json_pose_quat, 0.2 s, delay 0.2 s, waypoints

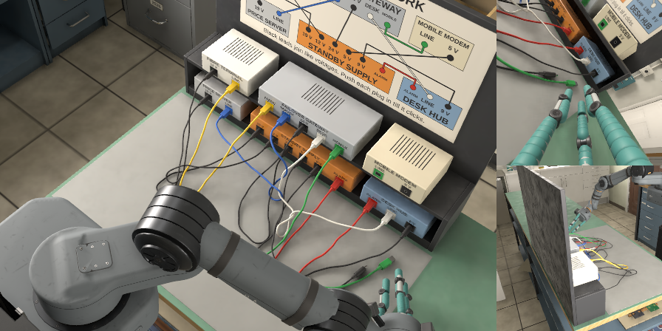R 559 -351 43, 83 43 -34, 31 16 94, 28. Base. Camera -143 -462 1257, 48 36 -80, 63 -77 4
{"arm": {"position": [0.559, -0.351, 0.043], "rotation": [0.298, 0.426, 0.700, 0.489], "gripper": 0.028}, "base": [0.000, 0.000, 0.000]}

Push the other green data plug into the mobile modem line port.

{"arm": {"position": [0.562, -0.348, 0.043], "rotation": [0.309, 0.443, 0.690, 0.482], "gripper": 0.031}, "base": [0.000, 0.001, 0.000]}
